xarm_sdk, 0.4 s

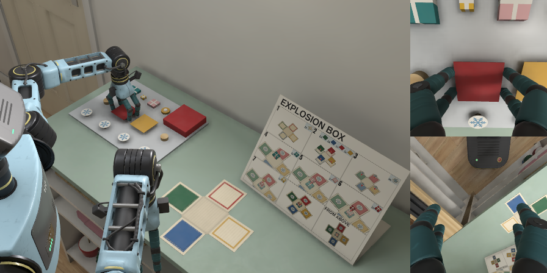R 333 -102 294, 0 0 -100, 0 100 0, 112, tips 19 -66 131, 19 66 131, -19 66 131, -19 -66 131. L 282 659 26, 0 1 -100, 65 -76 -1, 70, tips 19 43 131, 19 -43 131, -19 -43 131, -19 43 131. Base. Camera 366 -683 1121, 11 72 -68, 99 -15 0
right.set_servo_cartesian([332.8, -101.5, 294.4, -179.9, -0.1, 180.0])
right.set_gripper_position(850)
right.move_thumb(18.6, -65.8, 131.2)
right.move_index(18.6, 65.7, 131.2)
right.move_middle(-18.6, 65.7, 131.2)
right.move_ring(-18.6, -65.7, 131.2)
left.set_servo_cartesian([281.9, 659.4, 26.1, -179.7, -0.3, 40.3])
left.set_gripper_position(529)
left.move_thumb(18.6, 42.9, 130.9)
left.move_index(18.6, -42.8, 131.2)
left.move_middle(-18.6, -43.1, 131.2)
left.move_ring(-18.6, 42.7, 130.9)
base.move(0.0, 0.0, 0.0)

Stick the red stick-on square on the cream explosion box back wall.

right.set_servo_cartesian([332.9, -101.4, 294.3, -180.0, -0.2, 180.0])
left.set_servo_cartesian([290.2, 648.2, 61.3, -179.7, -0.2, 40.3])
left.set_gripper_position(415)
left.move_thumb(18.6, 41.4, 131.0)
left.move_index(18.6, -40.3, 131.2)
left.move_middle(-18.6, -41.6, 131.2)
left.move_ring(-18.6, 39.9, 130.9)
